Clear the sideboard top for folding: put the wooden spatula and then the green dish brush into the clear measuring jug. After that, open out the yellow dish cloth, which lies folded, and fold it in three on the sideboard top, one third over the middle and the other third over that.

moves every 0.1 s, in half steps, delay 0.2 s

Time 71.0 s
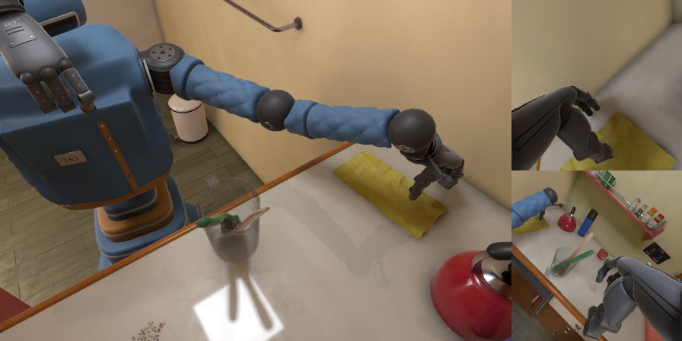C547 R425570352500600500568500427028t517516608i527577609m506544575r487540566e339547341 L585637363503600501409503458068t517495624i527411625m506411625r484411621e503611402

L489498511t500494500i500504500m500506500r500505500
L482498519t500489500i499510500m500511500r501511500
L479500522500502500500t500488500i499510500m500512500r501512500
L478500524500504500500t500489500i499511500m500512500r501512500
L478500524t500490500i499512500m500512500r501512500
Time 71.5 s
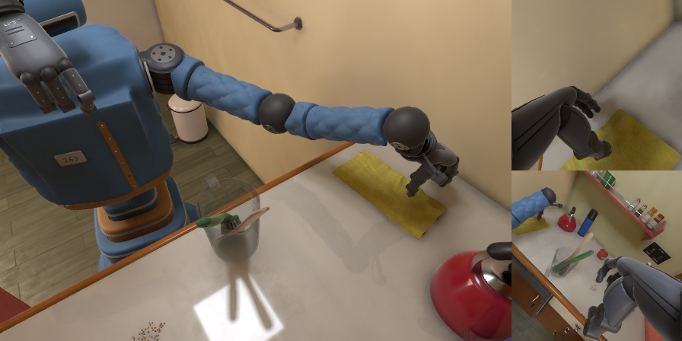C547 R425570352500600500568500427028t517516608i527577609m506544575r487540566e339547341 L583637366503600501409503458050t517486624i527419625m506421625r484420621e505617406

L478500524502502501500t500491500i499512500m500505500r501507500e508520529
L479500522502502501500t500492500i499507500m500506500r500506500
L481498523500502500500t500497500
L479500522t500501500i500502500m500501500
L479500522499502502500t501496499i500504499m500502499
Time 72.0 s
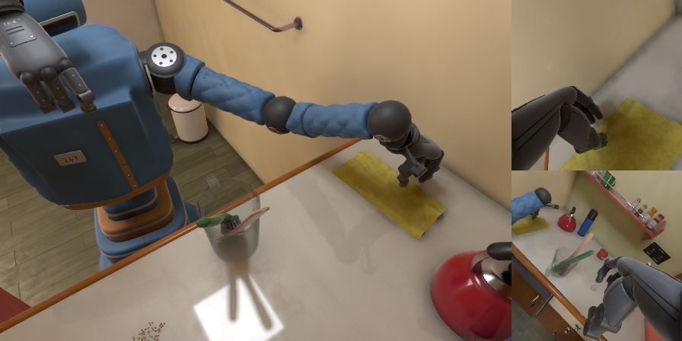C547 R425570352500600500568500427028t517516608i527577609m506544575r487540566e339547341 L578638371503600501408504461024t517474624i525433625m506433625r486433621e507625415

L479500522500504500500t500498500i500500499m500501500
L480498525i500499500
L479500522500502500500
L481498523501502503500
L481498523
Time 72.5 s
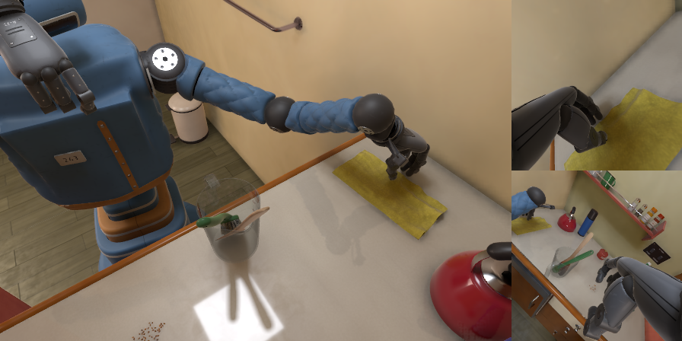C547 R425570352500600500568500427028t517516608i527577609m506544575r487540566e339547341 L573639377503600501407504463022t517472624i525434625m506434625r486433621e508630423

L481498521500502500500
L487498512
hold
hold
hold
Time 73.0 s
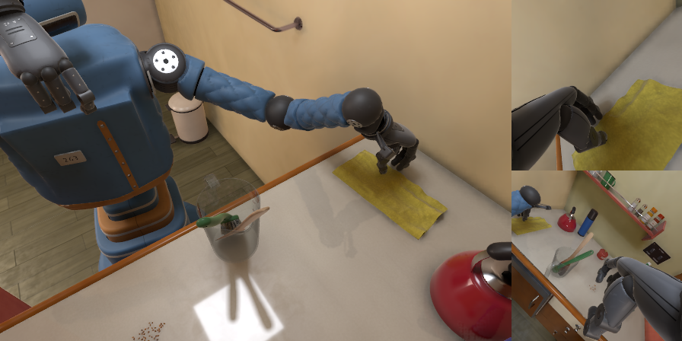C547 R425570352500600500568500427028t517516608i527577609m506544575r487540566e339547341 L570639381503600501407503464022t517472624i525434625m506434625r486433621e508633427

hold
hold
L500498500
hold
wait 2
L497506501
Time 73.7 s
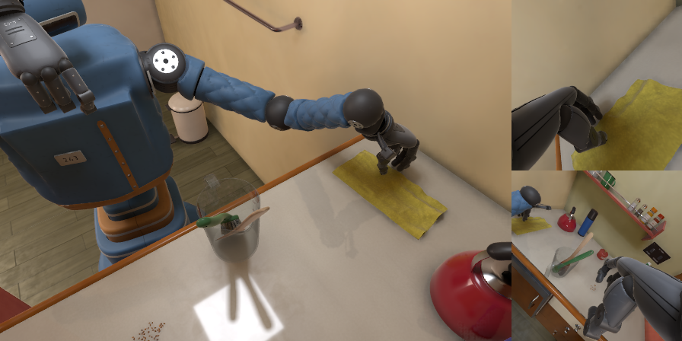C547 R425570352500600500568500427028t517516608i527577609m506544575r487540566e339547341 L571639381503600502407503464022t517472624i525434625m506434625r486433621e508633427

L496518500497502501500
L496522500
L497516501500500500500
L497508501
hold
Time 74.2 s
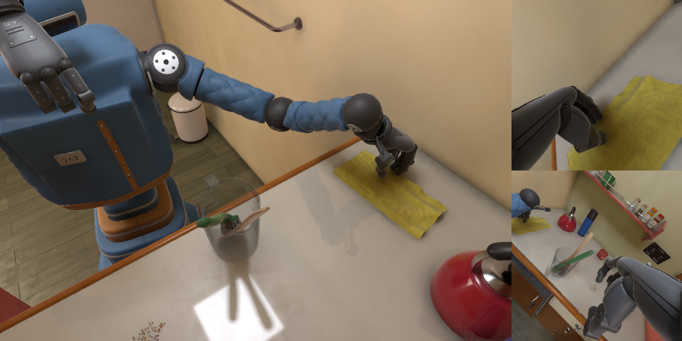C547 R425570352500600500568500427028t517516608i527577609m506544575r487540566e339547341 L570644381502600500406502465022t517472624i525434625m506434625r486433621e507635428

hold
Lt500497500i500504500m500503500r500503500
Lt500495500i499506500m500505500r500506500
Lt500495500m500505500
Lt500495500i499506500m500505500r501506500
Lt500495500i499506500m500505500r501506500
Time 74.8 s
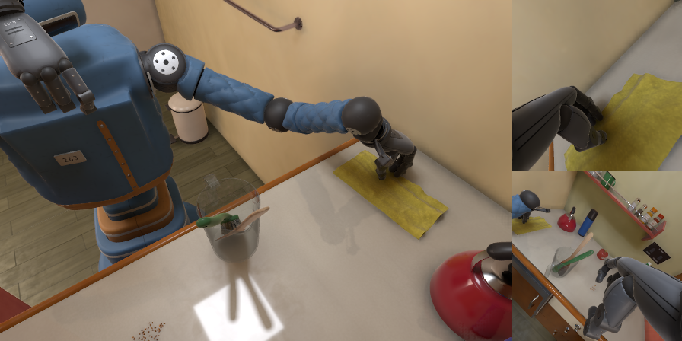C547 R425570352500600500568500427028t517516608i527577609m506544575r487540566e339547341 L570644381502600501407503465015t517469624i525438625m506438625r486437621e507635428

Lt500495500i499506500m500505500r501506500
Lt500495500i499507500m500505500r501506500
Lt500494500i499507499m500505500r501506500
Lt500494500i499507499m500505500r501506499
Lt500493500m500506500r500505499
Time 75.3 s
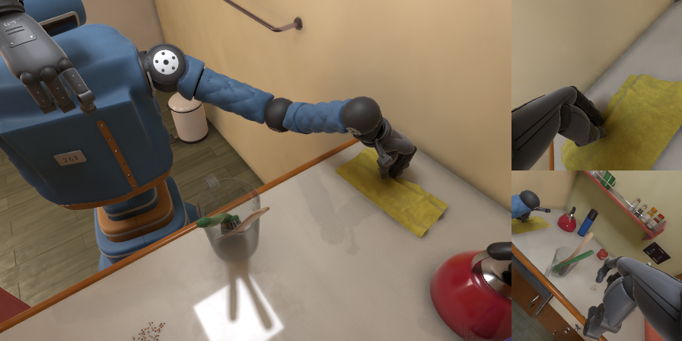C547 R425570352500600500568500427028t517516608i527577609m506544575r487540566e339547341 L571644381503600501407503464000t516463624i524447626m506446625r487446622e507635428

Lt501495499i500503499m500501499
Lt501489497i500506498m500504498
Lt502485495i499508497m500506497
Lt502483495i499509497
hold
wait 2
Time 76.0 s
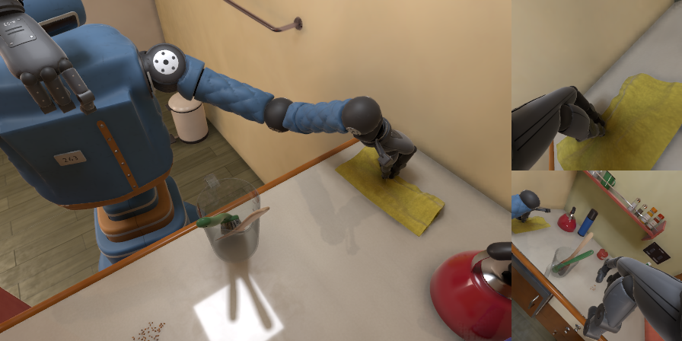C547 R425570352500600500568500427028t517516608i527577609m506544575r487540566e339547341 L570644381502600501407502465000t516461625i524451624m506448626r487452621e507635428

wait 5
L497500501
L494492500
L491482496500502500500
L486472492500504500500
L480468490501506498500
L479468488499506497500e512474509
L483476489500506500500e518460526
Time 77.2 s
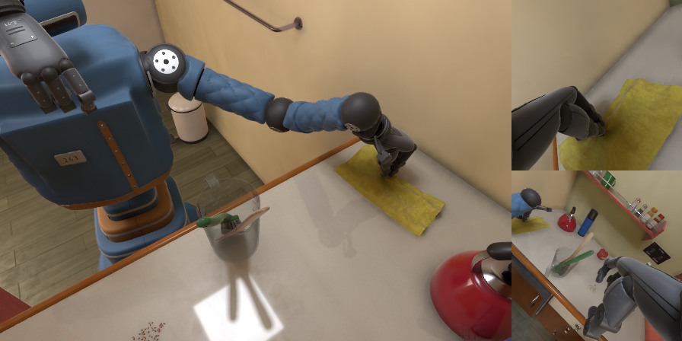C547 R425570352500600500568500427028t517516608i527577609m506544575r487540566e339547341 L568640379503600501406503467000t516461625i524452624m506448626r487452621e507634427

L490486498e512470519
hold
hold
hold
hold
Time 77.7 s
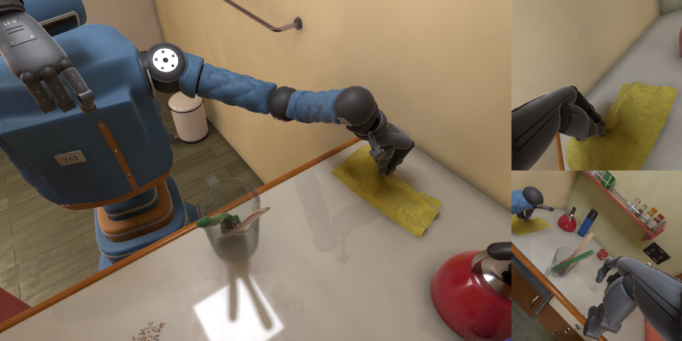C547 R425570352500600500568500427028t517516608i527577609m506544575r487540566e339547341 L566637377503600501405503470000t516461625i524452624m506448626r487452621e510628431

hold
Lt502486496i500505498m500505498
Lt502488496i500504498
Lt502490497m500504498
Lt501491497i500501500
L494490500500506500500t501491497
L490482498500512500500t501492498i500500501
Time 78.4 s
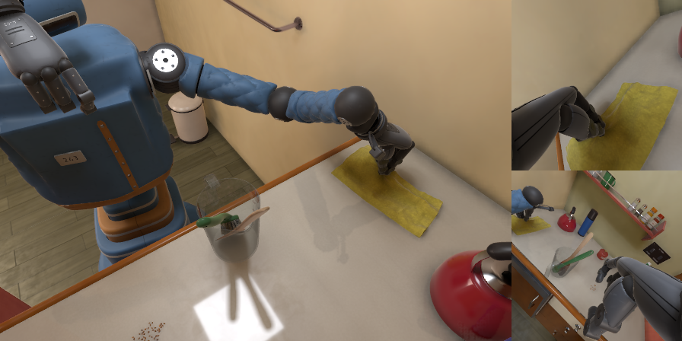C547 R425570352500600500568500427028t517516608i527577609m506544575r487540566e339547341 L566637377502600501405503470000t516461625i523454623m506448625r487452621e510628431

L489478496498514499500m500503499
L489478496498514499500
L489480496500514500500t501493498
L491480496500512500500
Li500502500
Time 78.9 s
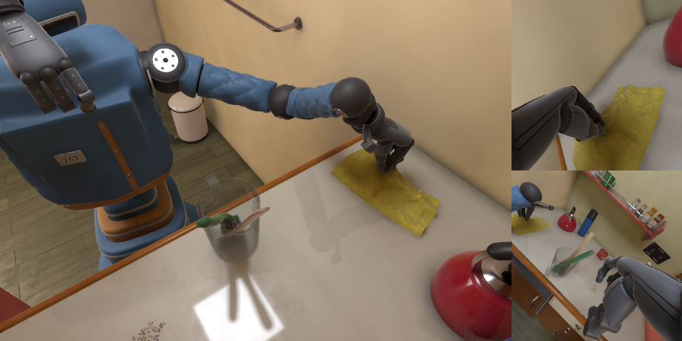C547 R425570352500600500568500427028t517516608i527577609m506544575r487540566e339547341 L564633376503600500402503482000t516461625i524452624m506448626r487452621e511627432

L496492500500502500500
hold
hold
hold
hold
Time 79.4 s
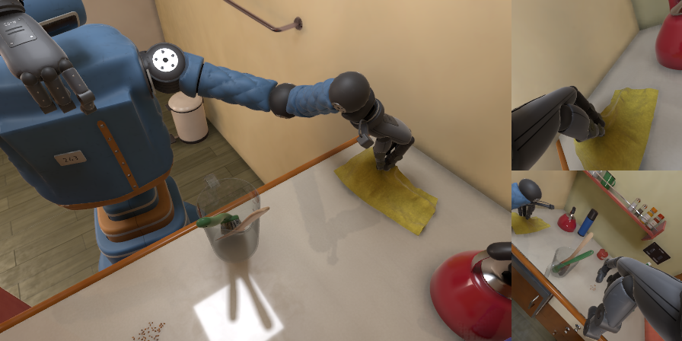C547 R425570352500600500568500427028t517516608i527577609m506544575r487540566e339547341 L563631376503600500401503485000t516462625i524452624m506448625r487452621e511626432

hold
hold
hold
Lt502484495i499507497m500505497
Lt504471489i499514494m500509496
Lt507459479i498521489m500513493
Lt508457476i498522488m500514492
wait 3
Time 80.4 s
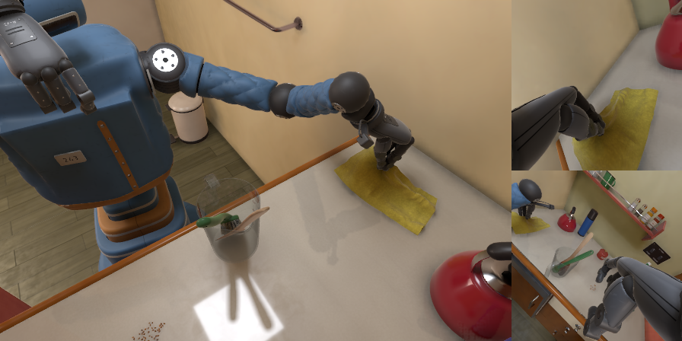C547 R425570352500600500568500427028t517516608i527577609m506544575r487540566e339547341 L563631376503600500401503484000t515459624i523454623m506448625r487452621e511626432

hold
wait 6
L504506508500496500500
L510514512500490500500t507464482i499517491m500513494
L517522517500486500500t506471487i499513494m500511495
L521528519500484500500t505474489i499511495m500510496
